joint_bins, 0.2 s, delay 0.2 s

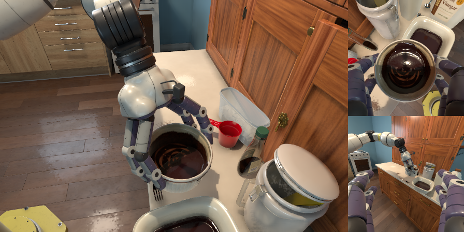R joints 41 27 -8 116 -81 73 -120, 654 -117 337, 18 98 -11, 98 -17 11, 202, tips 29 -117 235, 29 116 235, -29 116 235, -29 -116 235. L joints 127 51 -123 103 -86 57 -55, 834 393 165, 48 -12 -87, -26 -97 -1, 152, tips 30 88 234, 29 -89 235, -29 -87 235, -29 85 235. Torso joints 556. Camera 993 71 631, -34 65 -67, 88 47 1

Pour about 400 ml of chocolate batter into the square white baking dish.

128 128 129 129 128 128 128 255 128 128 128 128 128 128 128 128 128 128 128 128 125 139 132 137 106 133 152 174 128 128 128 128 128 128 128 128 128 128 128 128 128
